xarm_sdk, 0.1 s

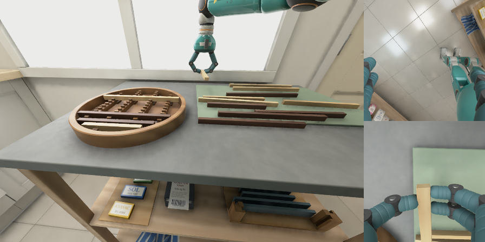R 516 -557 78, 0 0 -100, -72 -70 0, 12, tips 0 -15 129, 12 14 130, -12 14 130. L 321 403 312, 0 -1 -100, 0 -100 1, 126, tips 0 75 145, 12 -74 147, -12 -74 147. Base. Head -46 33. Camera 170 -64 195, 59 -61 -54, -72 -70 0
right.set_servo_cartesian([516.3, -557.0, 77.6, -179.8, 0.1, -45.9])
right.set_gripper_position(78)
right.move_thumb(0.0, -15.0, 128.5)
right.move_index(11.5, 13.7, 129.8)
right.move_middle(-11.5, 13.7, 130.2)
left.set_servo_cartesian([320.7, 402.6, 312.3, 179.6, 0.1, 0.1])
left.set_gripper_position(850)
left.move_thumb(0.0, 75.1, 145.4)
left.move_index(11.5, -74.1, 146.5)
left.move_middle(-11.5, -74.1, 146.5)
base.move(0.0, 0.0, 0.0)
head.move(-45.9, 32.5)

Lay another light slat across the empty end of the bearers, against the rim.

right.set_servo_cartesian([518.3, -523.4, 78.6, -179.8, 0.1, -38.8])
right.set_gripper_position(0)
right.move_thumb(0.0, -10.4, 126.0)
right.move_index(11.5, 9.1, 127.9)
right.move_middle(-11.5, 9.5, 128.4)
left.set_servo_cartesian([320.6, 402.8, 312.4, 179.6, 0.1, 0.1])
base.move(0.0, 0.2, 0.0)
head.move(-45.8, 32.5)
